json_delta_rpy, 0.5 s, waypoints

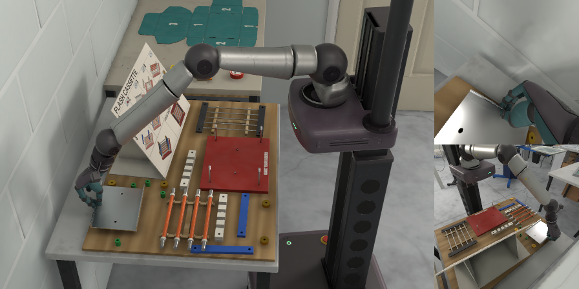R 752 81 56, -22 4 -97, 96 -18 -22, 0, tips 15 40 124, 24 54 125, 6 55 124, -10 40 58, -21 40 53. Base. Camera 482 1424 1345, -6 -77 -63, -100 9 -1

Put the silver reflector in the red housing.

{"arm": {"position": {"x": -126.6, "y": 25.3, "z": 45.1}, "rotation": {"roll": 0.0, "pitch": 0.2, "yaw": 0.0}, "thumb": {"thumb_x": 1.5, "thumb_y": 13.6, "thumb_z": -5.2}, "index": {"index_x": -1.7, "index_y": -7.2, "index_z": -3.4}, "middle": {"middle_x": -0.8, "middle_y": -4.8, "middle_z": -2.4}, "ring": {"ring_x": -0.2, "ring_y": 1.6, "ring_z": -2.0}, "little": {"little_x": -0.3, "little_y": 1.9, "little_z": -2.1}}, "base": {"forward": 0.0, "left": 0.1, "turn_left": 0.0}}
